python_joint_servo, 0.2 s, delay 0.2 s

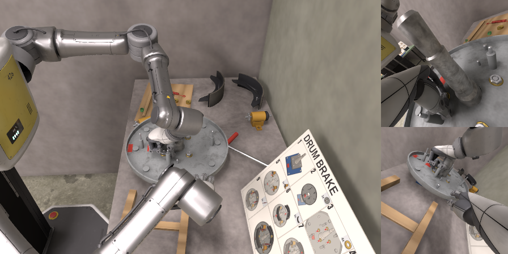R joints 41 45 -28 101 84 -80 -35, 634 -200 78, 0 1 -100, 17 99 1, 39, tips 31 105 101, 29 155 105, 4 166 110, -19 156 105. L joints 87 26 -86 90 117 -102 -132, 532 36 78, 1 0 -100, 84 -54 0, 5, tips 17 -35 120, 19 -66 121, 7 -47 74, -11 -44 66. Torso joints 669. Base. Camera 588 -667 804, 4 76 -65, 100 -5 0
right.servo_j([0.721, 0.779, -0.494, 1.759, 1.463, -1.404, -0.609])
right.gripper.move(0.039)
right.move_thumb(0.031, 0.105, 0.101)
right.move_index(0.029, 0.155, 0.105)
right.move_middle(0.004, 0.166, 0.110)
right.move_ring(-0.019, 0.156, 0.105)
left.servo_j([1.521, 0.447, -1.497, 1.571, 2.039, -1.776, -2.295])
left.gripper.move(0.005)
left.move_thumb(0.017, -0.035, 0.120)
left.move_index(0.019, -0.066, 0.121)
left.move_middle(0.007, -0.047, 0.074)
left.move_ring(-0.011, -0.044, 0.066)
torso.move(0.669)
base.move(0.000, 0.000, 0.000)

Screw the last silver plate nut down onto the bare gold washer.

right.servo_j([0.724, 0.775, -0.503, 1.750, 1.455, -1.406, -0.612])
right.gripper.move(0.037)
right.move_middle(0.005, 0.162, 0.114)
right.move_ring(-0.019, 0.156, 0.106)
left.servo_j([1.503, 0.422, -1.514, 1.571, 1.988, -1.794, -2.379])
left.gripper.move(0.000)
left.move_thumb(0.018, -0.049, 0.118)
left.move_index(0.021, -0.054, 0.118)
left.move_ring(-0.011, -0.044, 0.065)
torso.move(0.672)
